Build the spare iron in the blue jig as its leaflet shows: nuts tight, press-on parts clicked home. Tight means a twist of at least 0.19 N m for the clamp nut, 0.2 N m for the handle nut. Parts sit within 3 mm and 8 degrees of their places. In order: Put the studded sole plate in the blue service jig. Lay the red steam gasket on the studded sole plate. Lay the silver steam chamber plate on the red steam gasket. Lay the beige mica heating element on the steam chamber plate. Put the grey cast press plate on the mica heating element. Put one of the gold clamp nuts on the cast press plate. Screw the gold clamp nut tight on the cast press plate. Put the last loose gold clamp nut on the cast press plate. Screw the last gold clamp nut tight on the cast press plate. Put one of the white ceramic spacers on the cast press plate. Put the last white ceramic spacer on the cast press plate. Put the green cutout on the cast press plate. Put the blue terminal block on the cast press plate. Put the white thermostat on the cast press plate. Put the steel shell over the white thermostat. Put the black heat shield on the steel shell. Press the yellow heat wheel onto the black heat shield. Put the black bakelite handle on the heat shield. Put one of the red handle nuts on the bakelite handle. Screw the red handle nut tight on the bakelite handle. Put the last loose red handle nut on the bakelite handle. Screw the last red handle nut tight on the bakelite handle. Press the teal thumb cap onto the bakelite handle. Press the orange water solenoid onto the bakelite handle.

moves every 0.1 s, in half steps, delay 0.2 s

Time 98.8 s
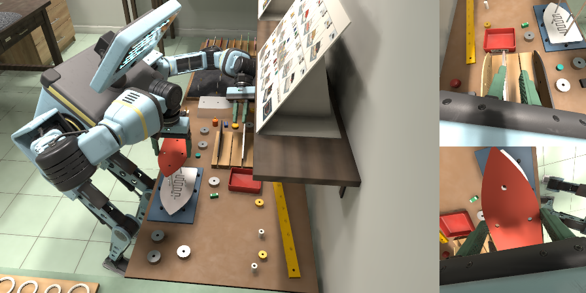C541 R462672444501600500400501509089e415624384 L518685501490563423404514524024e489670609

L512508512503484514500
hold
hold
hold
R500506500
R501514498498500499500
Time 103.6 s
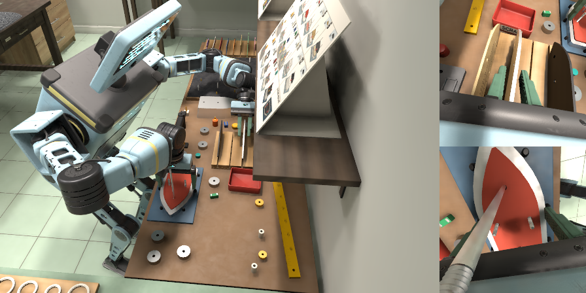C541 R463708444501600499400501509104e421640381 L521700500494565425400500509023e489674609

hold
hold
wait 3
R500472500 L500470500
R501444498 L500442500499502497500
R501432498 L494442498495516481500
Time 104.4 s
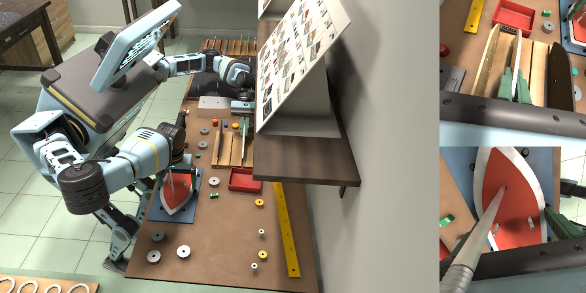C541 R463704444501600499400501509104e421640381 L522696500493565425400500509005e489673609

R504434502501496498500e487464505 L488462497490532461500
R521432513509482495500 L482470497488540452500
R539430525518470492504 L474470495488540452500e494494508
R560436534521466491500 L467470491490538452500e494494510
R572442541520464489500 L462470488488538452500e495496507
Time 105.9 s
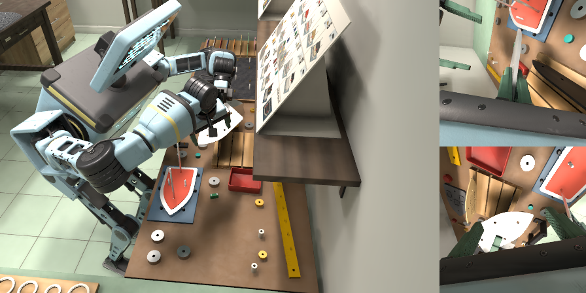C541 R492666461512593535413527458108e431635392 L494675490491552415517585550005e489672609

L472496479489532448500
L474496480489532448500
L476498479489532448500
L481500479487532447500
L484502480488532445500
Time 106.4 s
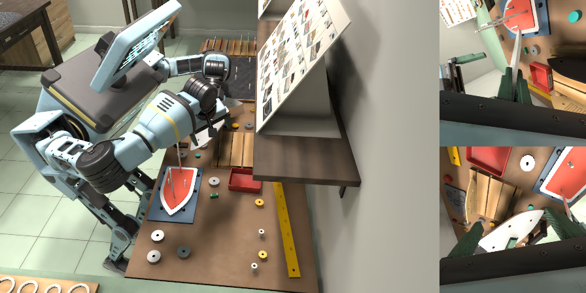C541 R492666461512593535413527458108e431635392 L487674484490548413569566528005e491674605

L486502481488530445500
L489502480488530445500e508504482
L493502480488530445500
L497502481488530445500
L501502483488528445500
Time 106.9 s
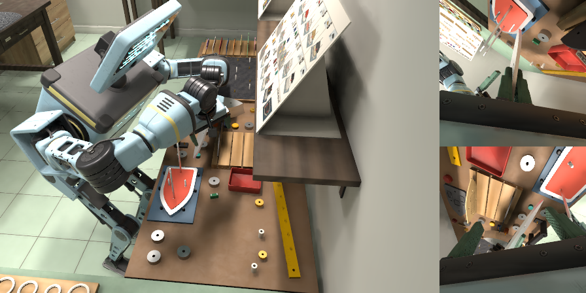C541 R492666461512593535413527458108e431635392 L484675479488544411597523498005e493677600

L502502484488528445500
L504502484488528445500
L506500485488528445500
L508500486488528445500e505502489
L511500485486528444500e505500489
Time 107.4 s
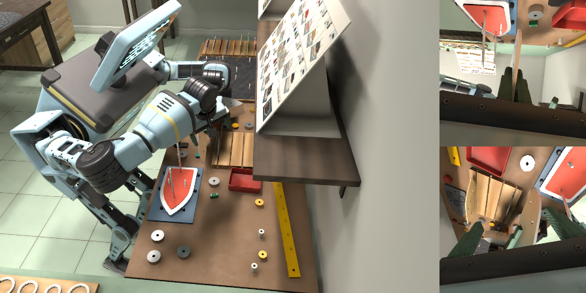C541 R492666461512593535413527458108e431635392 L485676475486542410591471472005e495680596

L514498486486528444500
L514496488486528444500
L515496489487526443500
L515496489486526444500
L517494490486526444500
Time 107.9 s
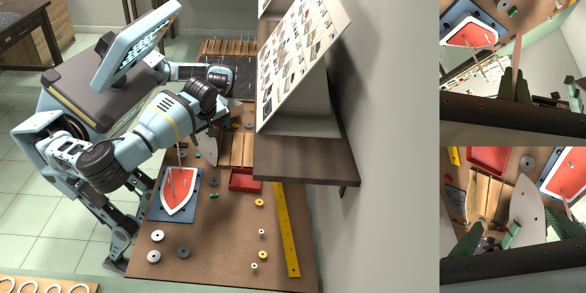C541 R492666461512593535413527458108e431635392 L488676471484539410559430459005e496682593

L519492491485526444500
L519492491485526442500e503504488
L519492491485524442500e504502486
L517492490486522446500e504504486
L511496494492514468500
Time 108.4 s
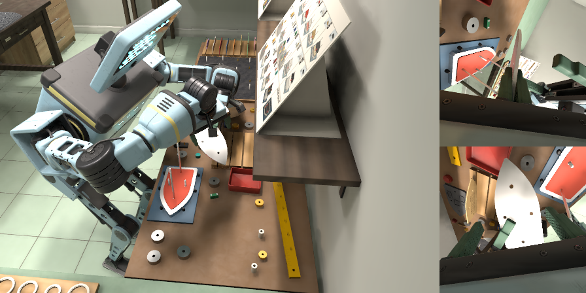C541 R492666461512593535413527458108e431635392 L494674468482537409498407463005e497683589

hold
L499498502498502499500
hold
L500500500500500500500
hold
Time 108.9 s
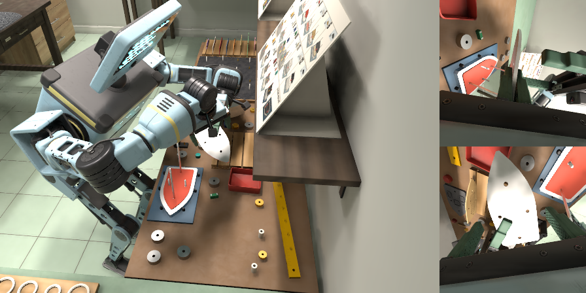C541 R492666461512593535413527458108e431635392 L495673468481536409488407466005e497684588

hold
R500516504
R502530510498500499500
R504538512
R504534512
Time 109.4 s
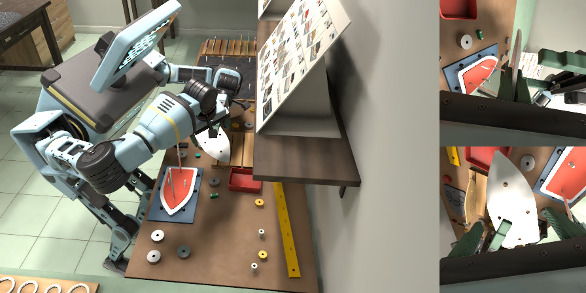C541 R493670462513593534413527458108e431636392 L495674468481536409488407465005e497684588

R501522507
R501506503
hold
R500498500498500499470
hold
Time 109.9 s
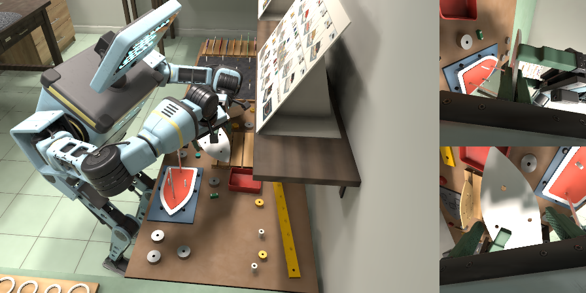C541 R493674464513593534413527458108e433638392 L495673468481536409488407465005e497684588

hold
hold
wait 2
L500500500500500500519
hold
R500500500
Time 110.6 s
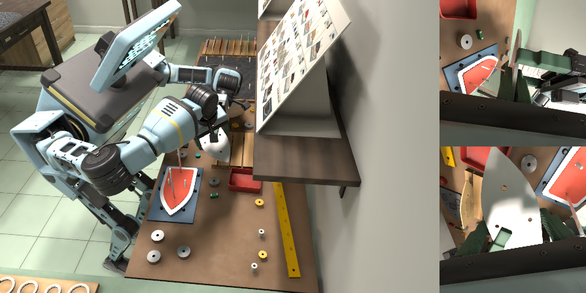C541 R493674464513593533413527458089e433638392 L495674468481536409488407465005e497684588

hold
R479496493498506510500 L511494511
R439488479493516527500 L531484528
R417476465486526538500 L546480541
R409468447479530541500 L566478549501494503500
